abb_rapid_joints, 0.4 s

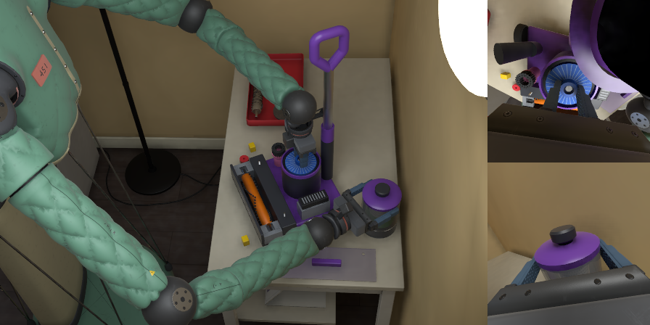R joints 42 27 -77 70 -93 -29 150, 930 -54 124, 86 50 1, 50 -86 -1, 100. L joints 43 29 -64 97 50 -93 77, 719 66 161, 0 0 -100, 34 -94 0, 30. Torso joints 864. Base. Camera 691 -1118 1652, -7 62 -78, 100 1 -8
T_ROB_R: MoveAbsJ [42.2,27.4,-77.4,69.9,-93.4,-28.8,149.5], vmax, fine, tool0;
T_ROB_R: g_MoveTo 99.7;
T_ROB_L: MoveAbsJ [43.1,28.7,-63.9,97.1,50.1,-93.4,77.2], vmax, fine, tool0;
T_ROB_L: g_MoveTo 29.7;
Set_torso [864.2];
Set_base [0.0,0.0,0.0];

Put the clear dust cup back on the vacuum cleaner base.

T_ROB_R: MoveAbsJ [42.1,27.4,-77.5,69.8,-93.2,-28.6,149.9], vmax, fine, tool0;
T_ROB_R: g_MoveTo 89.6;
T_ROB_L: MoveAbsJ [43.2,28.7,-64.8,96.3,50.0,-92.2,77.2], vmax, fine, tool0;
T_ROB_L: g_MoveTo 0.1;
